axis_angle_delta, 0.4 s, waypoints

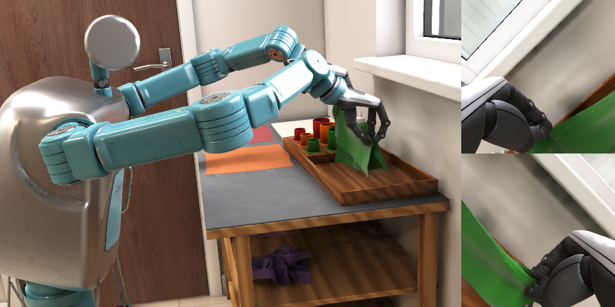R 779 -97 133, 20 2 -98, 98 7 20, 0, tips 14 39 123, 22 51 126, 5 56 123. L 764 88 177, 20 1 -98, -98 -7 -20, 0, tips 14 -47 121, 22 -52 126, 4 -57 123. Base. Camera 417 -1169 442, 4 96 -28, 99 -7 -9

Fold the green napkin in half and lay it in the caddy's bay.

right position: -4.5 -0.4 -0.2; rotation: -0.08 1.00 0.01 10.6; thumb: 0.5 2.8 -1.4; index: -0.4 -2.5 -1.3; middle: -0.1 -0.4 -0.2
left position: -4.4 -0.3 0.4; rotation: -0.07 1.00 -0.01 10.5; thumb: 0.6 -2.4 -1.3; index: -0.4 2.4 -1.2; middle: 0.1 0.6 -0.3
base: 0.0 0.0 0.0
